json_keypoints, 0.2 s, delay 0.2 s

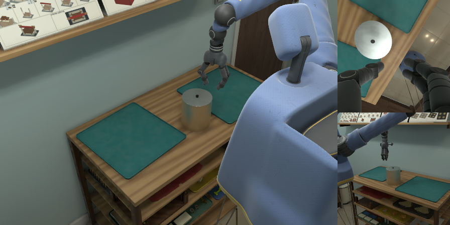R 559 -168 1162, 0 1 -100, -87 -49 0, 45, tips 0 -34 176, 15 33 178, -15 33 178. Base. Camera -423 816 2081, 63 -46 -63, -59 -81 -1
{"arm": {"points": [559.8, -168.8, 1282.1, 587.6, -152.0, 1162.1, 531.3, -184.0, 1162.1], "thumb": [0.0, -34.5, 176.4], "index": [15.2, 32.9, 178.1], "middle": [-15.2, 32.6, 178.0]}, "base": [0.0, 0.0, 0.000]}

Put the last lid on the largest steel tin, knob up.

{"done": true}
